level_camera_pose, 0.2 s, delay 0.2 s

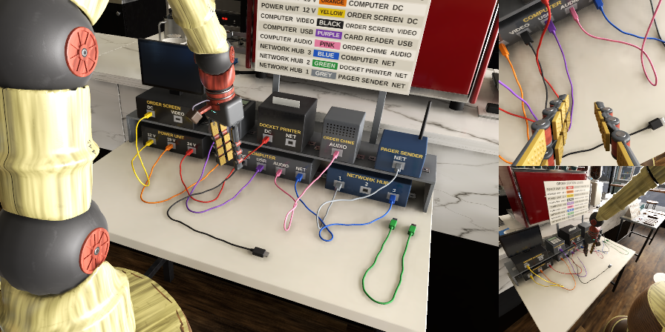R -29 526 932, 14 98 14, 69 0 -72, 36. Base. Camera 682, 2 51 86, 100 -3 0
R493632483514598514569500428036 B500500500

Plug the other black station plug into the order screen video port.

R497633470517598508544500410036
